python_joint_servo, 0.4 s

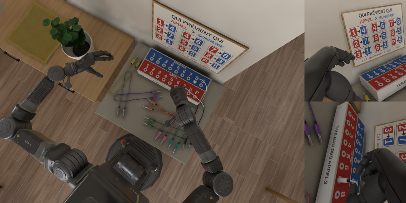R joints 81 14 -78 86 54 -59 -10, 575 66 143, 47 -15 -87, 27 96 -2, 11, tips 17 29 106, 17 65 108, 6 43 74, -10 40 66, -21 39 60. L joints 129 111 -122 107 136 -33 -32, 425 443 227, 46 -54 -71, -83 2 -55, 96, tips 15 12 123, 21 -106 124, 4 -106 125, -13 -107 122, -28 -104 102. Torso joints 270. Base. Camera 339 71 1050, 12 10 -99, 64 -77 0
right.servo_j([1.422, 0.252, -1.369, 1.500, 0.939, -1.022, -0.167])
right.gripper.move(0.011)
right.move_thumb(0.017, 0.029, 0.106)
right.move_index(0.017, 0.065, 0.108)
right.move_middle(0.006, 0.043, 0.074)
right.move_ring(-0.010, 0.040, 0.066)
right.move_little(-0.021, 0.039, 0.060)
left.servo_j([2.247, 1.933, -2.137, 1.866, 2.365, -0.572, -0.559])
left.gripper.move(0.096)
left.move_thumb(0.015, 0.012, 0.123)
left.move_index(0.021, -0.106, 0.124)
left.move_middle(0.004, -0.106, 0.125)
left.move_ring(-0.013, -0.107, 0.122)
left.move_little(-0.028, -0.104, 0.102)
torso.move(0.270)
base.move(0.000, 0.000, 0.000)

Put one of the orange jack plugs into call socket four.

right.servo_j([1.363, 0.218, -1.316, 1.543, 0.984, -1.166, 0.202])
right.move_middle(0.006, 0.044, 0.073)
left.servo_j([2.248, 1.932, -2.143, 1.865, 2.367, -0.570, -0.563])
torso.move(0.272)
